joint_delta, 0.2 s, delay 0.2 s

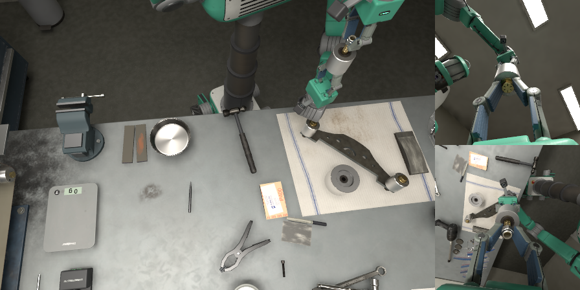R joints 149 5 59 82 153 82 159, 427 -8 524, 1 6 -100, -98 21 0, 19. L joints 29 0 131 89 20 -70 -141, 427 -3 413, 0 -7 100, 100 0 0, 19. Torso joints 486. Base. Camera 685 -434 1010, -31 14 -94, 41 91 0

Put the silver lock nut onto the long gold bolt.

R500500500502500500500518 L501499501503500502498481 B500500500
